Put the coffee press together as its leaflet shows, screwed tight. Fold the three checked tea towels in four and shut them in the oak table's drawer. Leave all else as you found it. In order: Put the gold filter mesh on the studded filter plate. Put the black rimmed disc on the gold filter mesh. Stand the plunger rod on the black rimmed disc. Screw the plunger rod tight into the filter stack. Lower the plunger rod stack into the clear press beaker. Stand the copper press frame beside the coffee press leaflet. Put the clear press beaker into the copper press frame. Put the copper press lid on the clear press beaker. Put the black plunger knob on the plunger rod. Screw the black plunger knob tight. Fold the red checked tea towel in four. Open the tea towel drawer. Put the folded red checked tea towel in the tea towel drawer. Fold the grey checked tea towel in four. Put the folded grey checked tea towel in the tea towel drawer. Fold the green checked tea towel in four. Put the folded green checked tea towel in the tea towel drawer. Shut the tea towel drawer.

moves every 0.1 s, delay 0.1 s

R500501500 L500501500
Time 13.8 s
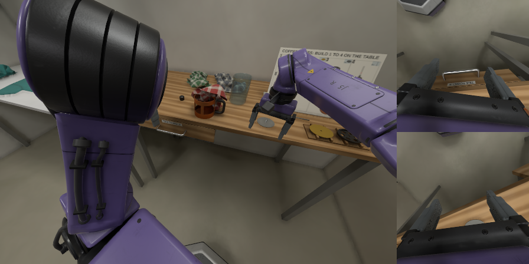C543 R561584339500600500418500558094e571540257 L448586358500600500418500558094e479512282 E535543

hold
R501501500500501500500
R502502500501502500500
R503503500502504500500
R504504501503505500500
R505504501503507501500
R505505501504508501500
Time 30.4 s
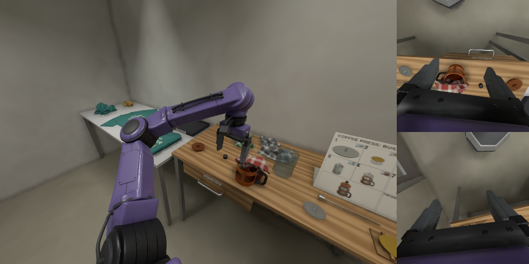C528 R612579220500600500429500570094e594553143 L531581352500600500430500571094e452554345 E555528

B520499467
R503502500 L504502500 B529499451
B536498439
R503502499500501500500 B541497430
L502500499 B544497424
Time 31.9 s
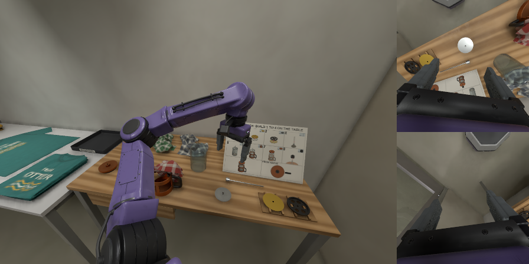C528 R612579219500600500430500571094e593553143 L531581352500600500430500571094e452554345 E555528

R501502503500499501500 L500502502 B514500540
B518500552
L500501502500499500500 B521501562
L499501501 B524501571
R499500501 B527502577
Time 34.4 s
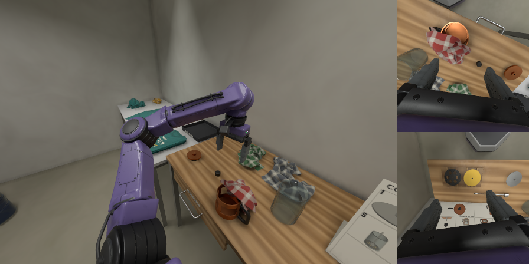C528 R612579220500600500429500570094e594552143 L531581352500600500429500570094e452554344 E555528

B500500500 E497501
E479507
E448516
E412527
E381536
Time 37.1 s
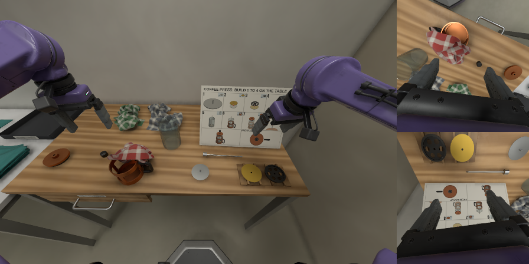C545 R561582331496596529401500485094e624552262 L415574327500600500402500483094e376547258 E500545

R486515521514501502500
R490511515510500502500
hold
hold
hold
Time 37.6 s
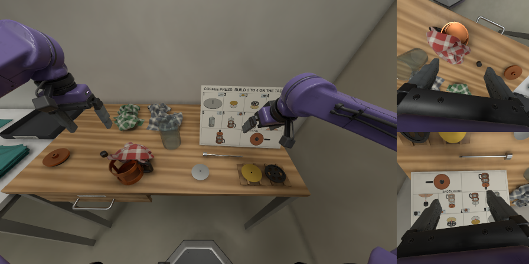C545 R555587340494589546401500486094e624555264 L415574327500600500402500483094e376547258 E500545

R500506496497496498500
R500512492493492497500
R500517489490488495500
R500518488489487495500
R501518487489487495500
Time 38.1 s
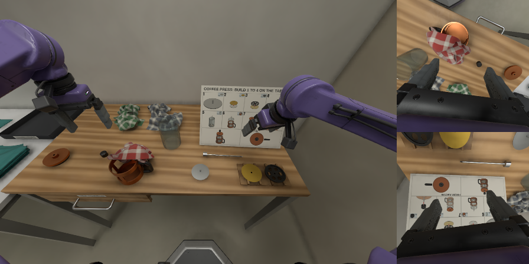C545 R555590338493591540402502479094e624556264 L415574327500600500402500483094e376547258 E500545

R501518487489487496500
R501517487489487496500
R501517488489487495500
R501517488489488495500
R501517488490488495500
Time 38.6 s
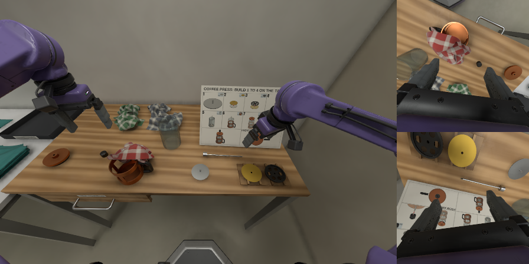C545 R555597332493597524409503459094e623556266 L415574327500600500402500483094e376547258 E500545

R501517487490487495500
R501516487490487495500
R501516487489487495500
R501516489489488496500
R501511492492492497500
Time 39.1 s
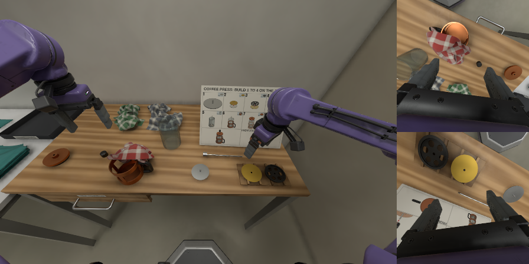C545 R556604327498600507418502442094e621556269 L415574327500600500402500483094e376547258 E500545

R501506496
hold
hold
hold
R500505500500494500500e502506501
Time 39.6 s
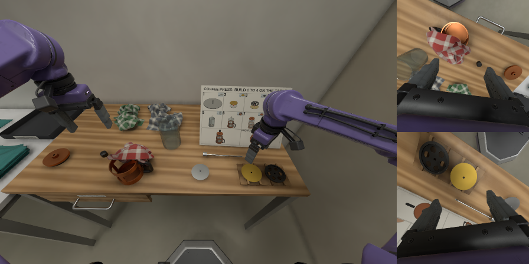C545 R556607325500600500423500437094e620556271 L415574327500600500402500483094e376547258 E500545

R500509499500489500500
R500513498500484500500
R501513497500484500500
R501513497500484500500
R501513497500484500500
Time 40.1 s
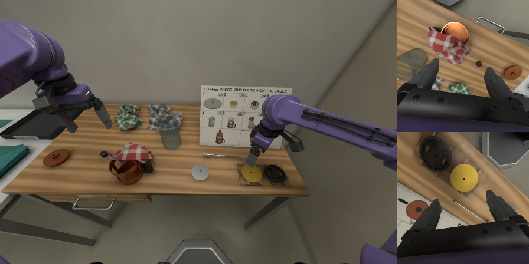C545 R556610324500600500433500425094e621559271 L415574327500600500402500483094e376547258 E500545

R500513498500484500500
R500513498501484500500
R500513498500484500500
R501513497500484500500
R501513497500484500500
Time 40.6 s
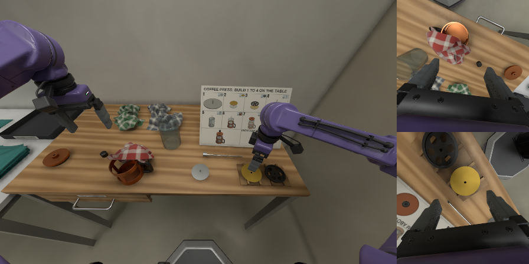C545 R556615323500600501453500412094e622562271 L415574327500600500402500483094e376547258 E500545

R501513497500484500500e503510499
R501513498500484500500e503510499
R501513498500484500500e502510500
R500513498500484500500
R500513497500484500500
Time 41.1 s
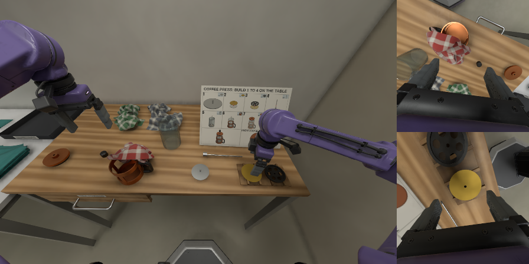C545 R557621322500600500476500403094e623565271 L415574327500600500402500483094e376547258 E500545

R501513497500484500500
R501512498500485500500
R501509499500489500500
hold
hold
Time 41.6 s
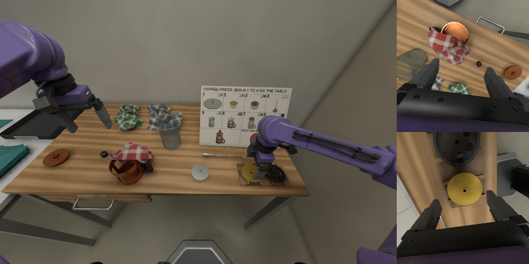C545 R557626321500600500499500400094e624568270 L415575327500600500402500483094e376547258 E500545

hold
R501506498
R502511496
R503516495500501500500
R503516496
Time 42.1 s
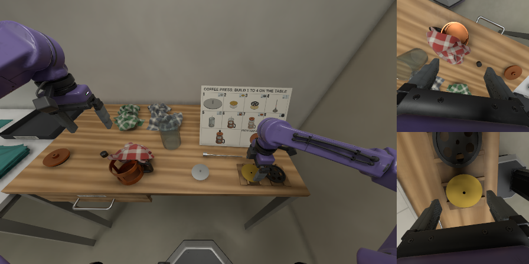C545 R558628321500600500500500400094e624569270 L415575327500600500402500483094e376547258 E500545

R503515497
R502513499
R500511499
R500510500
R500510500
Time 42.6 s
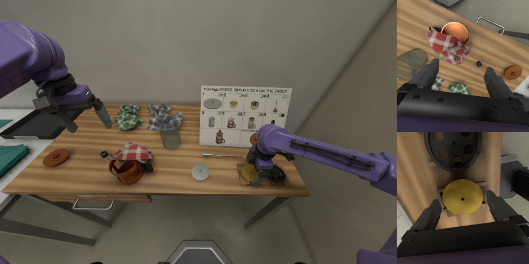C545 R558634320500600500499500400094e625571269 L415575327500600500402500483094e376547258 E500545

R500510500
R500508500
hold
hold
hold
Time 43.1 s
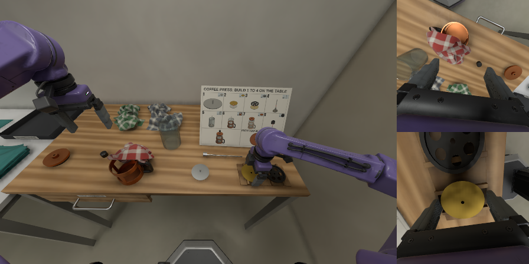C545 R558637320500600500499500400094e625572269 L415575327500600500402500483094e376547258 E500545

R500500500500500500497
hold
R500501500500500500497
R500501500
R500501500500500500497
hold
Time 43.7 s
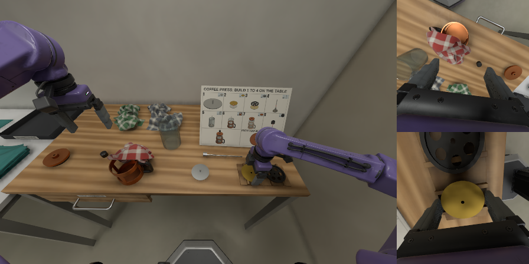C545 R558637320500600500499500400088e625572269 L415575327500600500402500483094e376547258 E500545

R500501500500500500497
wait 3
R500496500
R500491500
R500487500e501498498
R499487499e500498499
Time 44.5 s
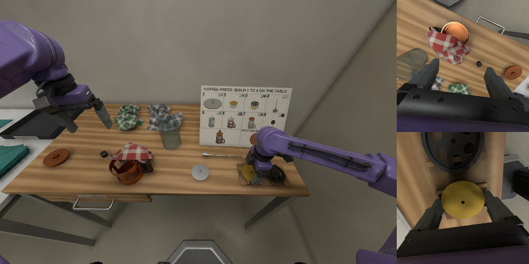C545 R558635320500600500499500400086e625571269 L415575327500600500402500483094e376547258 E500545

R493489500e498499504
R486491501
R480493502
R477494503
R474497503
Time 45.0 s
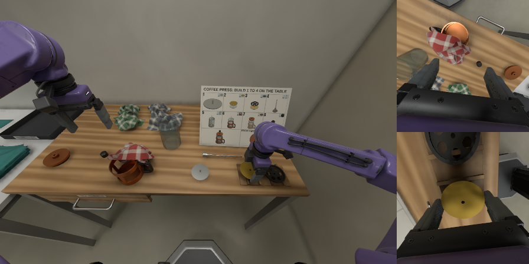C545 R554630320500600500499500400086e623570272 L415575327500600500402500483094e376547258 E500545

R471500502
R469502502
R468502502
R468502502
R468502502e479498521
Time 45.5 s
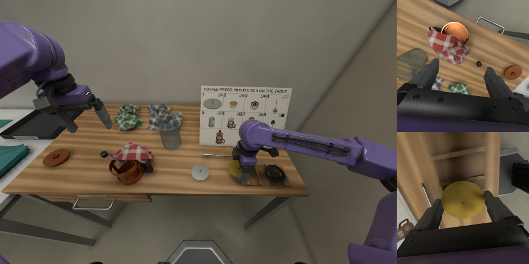C545 R542630321500600500499500400086e615567281 L415575327500600500402500483094e376547258 E500545

R469502502e479500520
R470502502
R479502501
hold
hold
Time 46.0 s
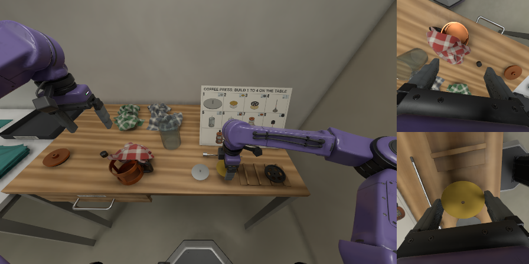C545 R529630322500600500499500400086e606565290 L415574327500600500402500483094e376547258 E500545

hold
hold
hold
R487501501
R474502501
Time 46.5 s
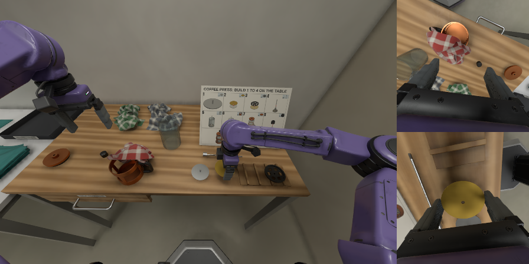C545 R529630322500600500499500400086e606565290 L415574327500600500402500483094e376547258 E500545

R464503501
R462503501e469500519
R462503501
R463502500
R463502501
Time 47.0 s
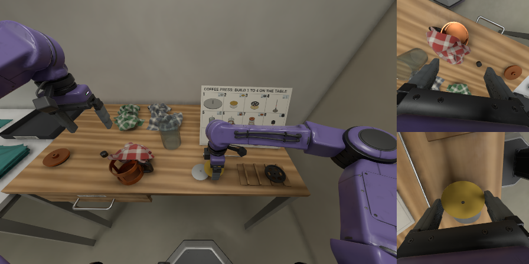C545 R516631322500600500499500400086e595564297 L415575327500600500402500483094e376547258 E500545

R465503501e470501512
R475505501501500501500
R487507500
R497507500
R500507500
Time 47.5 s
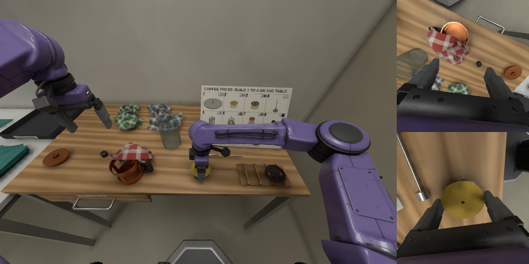C545 R503632323500600500499500400086e584564302 L415574327500600500402500483094e377547258 E500545

R501505500
hold
R500502500
hold
hold
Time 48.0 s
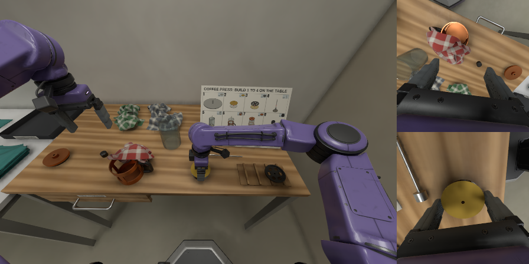C545 R503634323500600501499501400086e583565302 L415574327500600500402500483094e376547258 E500545

hold
R500502499
hold
R500503499
R500503500
hold
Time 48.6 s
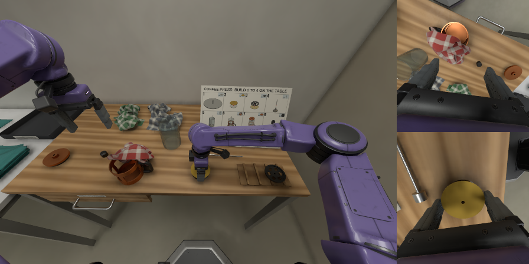C545 R503634323500600501499501400086e583565302 L415574327500600500402500483094e376547258 E500545

R500502500
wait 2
R500502500
hold
R500503500
R500503500
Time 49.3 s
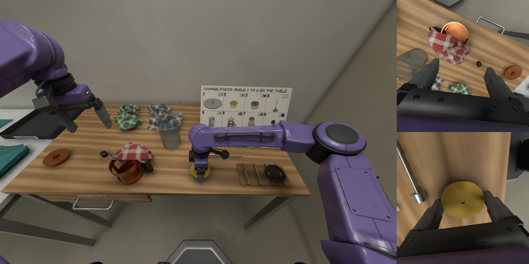C545 R502635323500600501499501400086e583566302 L415574327500600500402500483094e376547258 E500545

R500503499
R500503500
R500503500
R500503500
hold
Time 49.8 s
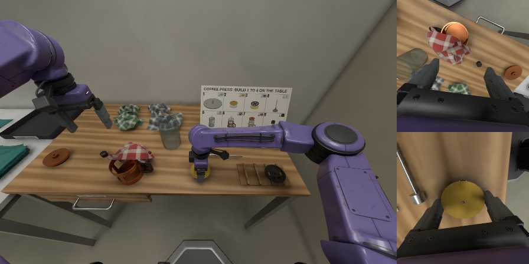C545 R502636323500600501499501400086e583566302 L415574327500600500402500483094e376547258 E500545

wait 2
R500502500
R500503500
R500504500
R500504500
R501504500
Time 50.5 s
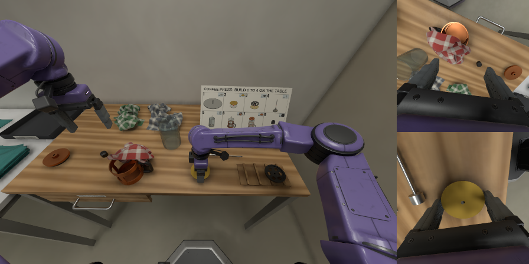C545 R502637323500600501499501400086e583567303 L415574327500600500402500483094e376547258 E500545

R501504500
R501504500
R500504500
hold
hold
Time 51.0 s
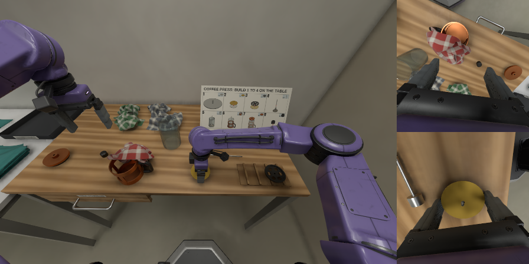C545 R503638323500600501499501400086e583567303 L415574327500600500402500483094e376547258 E500545

hold
R500501500500500500508
hold
hold
hold
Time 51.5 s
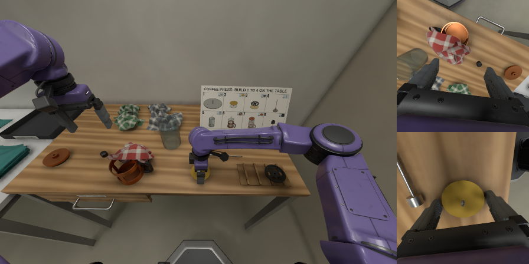C545 R502638323500600501499501400094e583567303 L415574327500600500402500483094e376547258 E500545

R500492500
R500484500e501495499
R500476500
R500477499
R500484500
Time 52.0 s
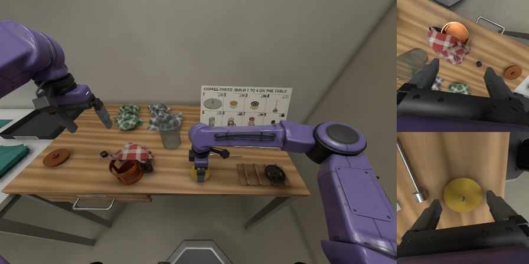C545 R502633323499600501499501400094e583566302 L415575327500600500402500483094e376547258 E500545

hold
R501499500
hold
hold
R515499499
R530496498
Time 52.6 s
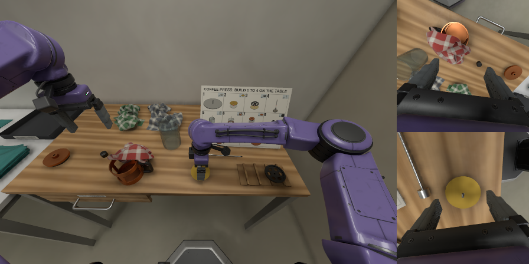C545 R503630323500600501499501400094e583563302 L415575327500600500402500483094e376547258 E500545

R543494497e540499483
R547493496e542501480
R549496496e543504477
R551499497e542504474
R553501497e541506471
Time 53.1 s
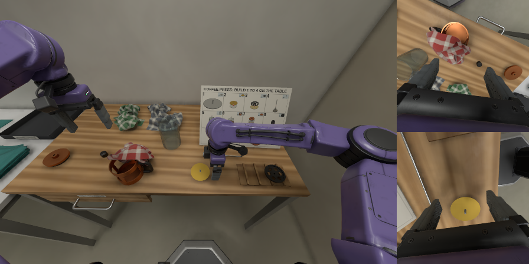C545 R518627322499600501499501400094e598563295 L415574327500600500402500483094e376547258 E500545

R554502498e539508469
R554502498e538509466
R555502498499499499500e536509464
R554502497e532509463
R554502498e531511461
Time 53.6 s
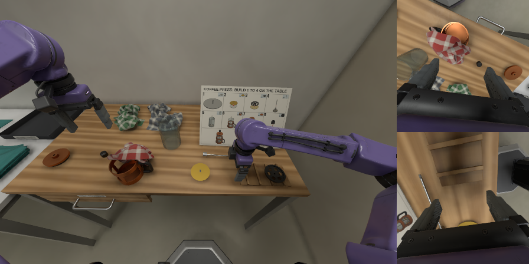C545 R541627321499600501499501400094e616566281 L415574327500600500402500483094e376547258 E500545

R554502498
R555502498
R555502498
R554502498
R554502498
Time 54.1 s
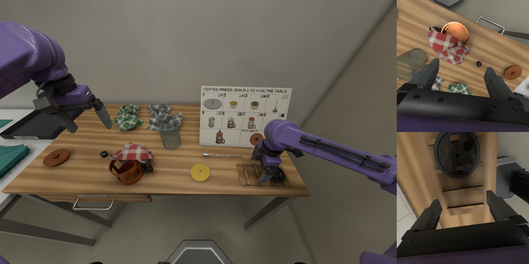C545 R565628320499600500500500400094e628571263 L415575327500600500402500483094e376548258 E500545

R551502498
R536502498
hold
hold
R500501500
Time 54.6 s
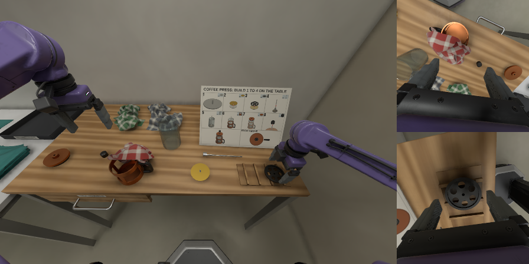C545 R583628319499600500500500400094e632574251 L415575327500600500402500483094e376548258 E500545

hold
hold
R500505500
R500510500
R499514500
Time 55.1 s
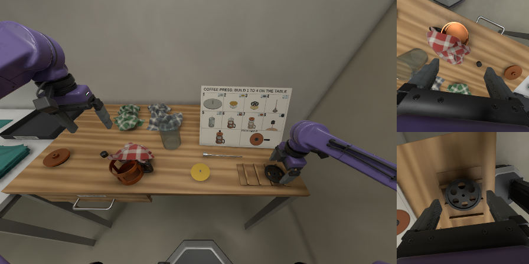C545 R583629319500600500500500400094e632574251 L415575327500600500402500483094e376548258 E500545

R499514500500501500500
R499512500
R500510499
R500509499
R500508499
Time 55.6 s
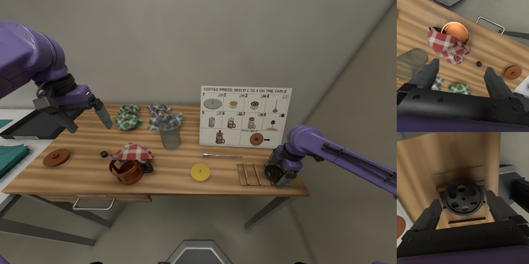C545 R583634319500600500499500400094e632575251 L415575327500600500402500483094e376548258 E500545

R500508500
R500507501
R500506500
R500503500
hold
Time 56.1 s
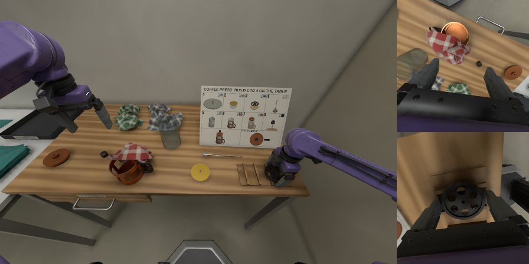C545 R583637319500600500499500400094e632575251 L415575327500600500402500483094e376548258 E500545

hold
R500501500500500500497
hold
R500501500500500500497
hold
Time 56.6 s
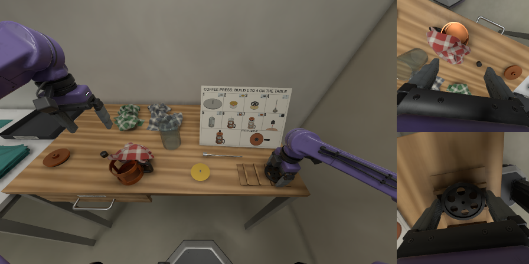C545 R583637319500600500499500400088e632575251 L415575327500600500402500483094e376548258 E500545

R500501500500500500497
hold
R500501500500500500497
hold
R500501500500500500497
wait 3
R500496500
R500491500
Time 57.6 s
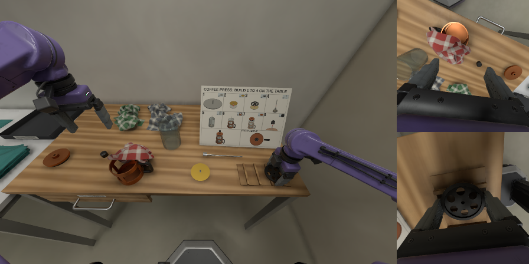C545 R583637319500600500499500400083e632575251 L415575327500600500402500483094e376548258 E500545

R500487500
R498486500
R486487501
R472488502
R458492502e490492530
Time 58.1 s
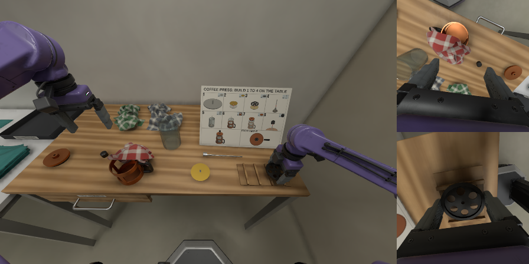C545 R582632319500600500499500400083e632574251 L415575327500600500402500483094e376548258 E500545

R450497502e487494536
R447500502
R446501502
R446501502
R446502502
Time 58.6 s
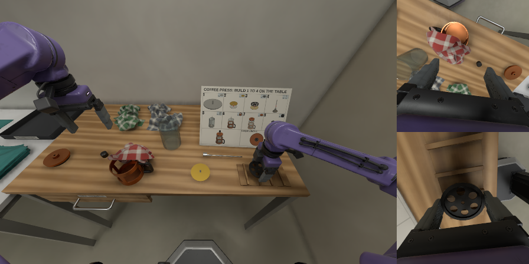C545 R562630320500600500499500400083e626571267 L415575327500600500402500483094e376548258 E500545

R446501502
R447501503e468493538
R446501503
R446501503
R446501502
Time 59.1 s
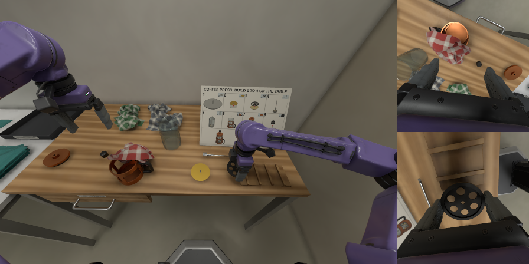C545 R538630321501600500499500400083e613567284 L415575327500600500402500483094e376547258 E500545

R447501502e458495530
R447501502e455497528
R448502503e455499525
R456503503e462500519
R465506503
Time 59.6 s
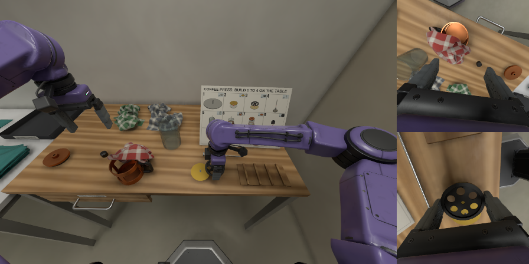C545 R515630322501600499499499400083e594564297 L415574327500600500402500483094e376547258 E500545

R473507502
R478508502
R485507501
R492507501
R498506501
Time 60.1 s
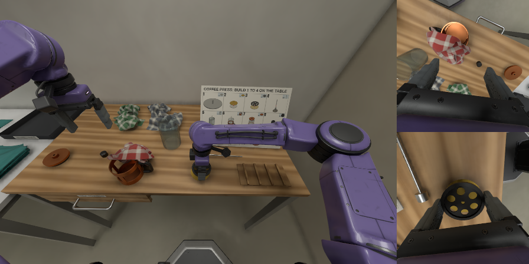C545 R503632323500600499499499400083e583564302 L415574327500600500402500483094e376547258 E500545

R500506500
R501505500
R500505500
R500504500
hold
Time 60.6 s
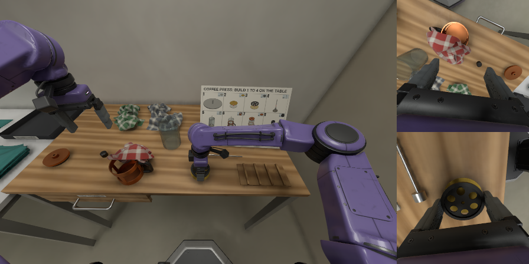C545 R502634323500600500499500400083e582565302 L415574327500600500402500483094e376547258 E500545

hold
hold
R501502500
hold
R500503500
R500503500
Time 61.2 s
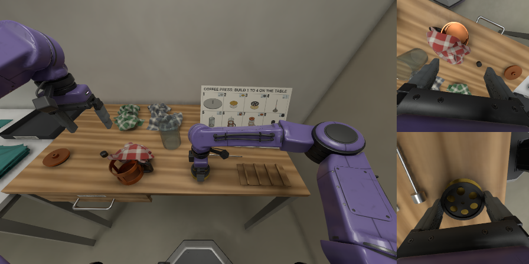C545 R502635323500600500499500400083e582566302 L415574327500600500402500483094e376547258 E500545

R500504500
hold
R500504500
hold
R500504499
